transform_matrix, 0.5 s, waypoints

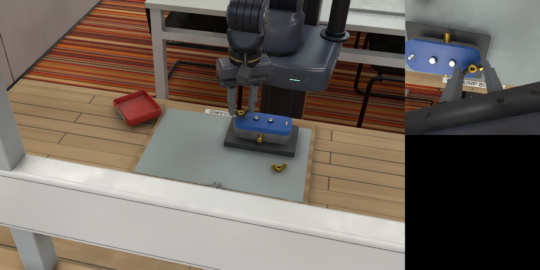R 500 31 932, 1 0 -100, 56 -83 0, 34. Camera 1337 273 1544, -73 -29 -62, -37 93 0
matrix: 0.829 0.559 0.008 0.500 0.559 -0.829 0.005 0.031 0.009 0.001 -1.000 0.932; gripper: 0.034

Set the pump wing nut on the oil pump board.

matrix: 0.756 0.654 0.006 0.501 0.654 -0.756 0.002 0.031 0.006 0.002 -1.000 0.936; gripper: 0.019
